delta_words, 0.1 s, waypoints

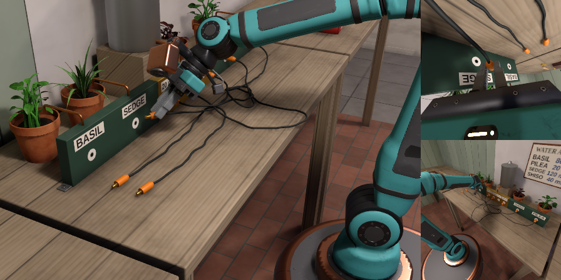R -118 540 1087, -63 71 -32, 45 -1 -89, 14. Camera 627, 1 49 87, 100 -1 0

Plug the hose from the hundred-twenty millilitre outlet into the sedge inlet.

R left 2 up 4 near 6 cw 23 close 14
